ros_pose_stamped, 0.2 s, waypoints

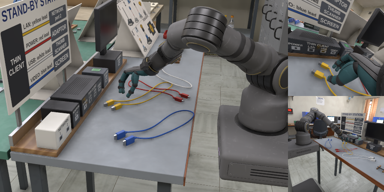R 491 -143 49, 31 25 -92, 77 -64 9, 24, tips 13 21 105, 18 58 106, 4 58 106. Base. Camera 253 924 552, 14 -89 -43, -99 -17 2
pose: {position: {x: 0.4908, y: -0.1426, z: 0.0493}, orientation: {x: -0.882, y: -0.424, z: -0.198, w: 0.047}}
gripper: {position: 0.0240}
thumb: {thumb_x: 0.0129, thumb_y: 0.0210, thumb_z: 0.1047}
index: {index_x: 0.0175, index_y: 0.0577, index_z: 0.1057}
middle: {middle_x: 0.0035, middle_y: 0.0577, middle_z: 0.1056}
base: {forward: 0.0000, left: 0.0000, turn_left: 0.000}

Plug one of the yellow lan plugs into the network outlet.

pose: {position: {x: 0.5018, y: -0.1238, z: 0.0348}, orientation: {x: -0.865, y: -0.458, z: -0.196, w: 0.054}}
thumb: {thumb_x: 0.0129, thumb_y: 0.0204, thumb_z: 0.1044}
index: {index_x: 0.0175, index_y: 0.0576, index_z: 0.1057}
middle: {middle_x: 0.0036, middle_y: 0.0576, middle_z: 0.1056}
base: {forward: 0.0002, left: -0.0001, turn_left: 0.000}
